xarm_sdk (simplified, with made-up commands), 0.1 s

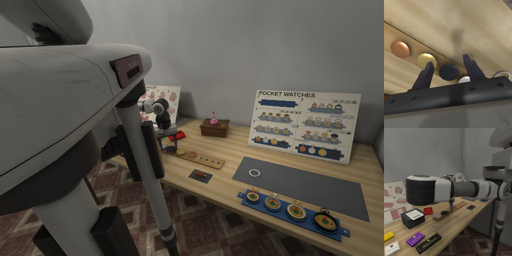R 486 -162 63, 0 -1 -100, -18 98 0, 63. Base. Camera -292 -298 548, 89 1 -45, -5 -99 -11
arm.set_servo_cartesian([486.2, -161.9, 63.2, -179.7, -0.3, -169.6])
arm.set_gripper_position(490)
base.move(0.0, 0.0, 0.0)

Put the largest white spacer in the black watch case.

arm.set_servo_cartesian([521.8, -102.6, 63.2, -180.0, -0.1, -169.5])
base.move(-0.1, -0.1, 0.0)
